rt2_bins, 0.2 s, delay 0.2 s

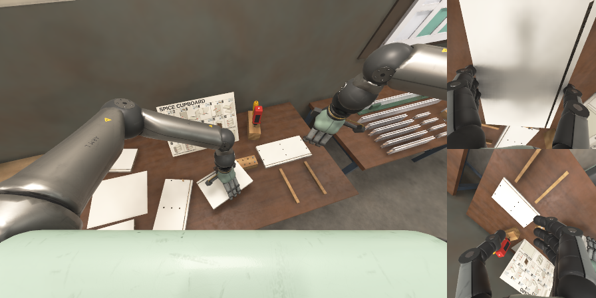R 509 -346 367, 24 -8 -97, -87 43 -25, 48, tips 0 -37 145, 23 29 147, 0 29 147, -23 29 147. L 413 -8 115, -2 -1 -100, 82 57 -2, 126, tips 0 82 141, 23 -80 143, 0 -80 143, -23 -80 143. Base. Head 0 57. Camera 126 -2 855, 54 0 -84, 0 -100 0

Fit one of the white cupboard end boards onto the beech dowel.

0 128 128 128 128 128 128 170 128 129 128 128 129 128 128 130 128 128 130 128 128 128 128 128 128 128 0 128 128 128 128 128 128 128 128 128 128 128 128 127 128 147 128 128
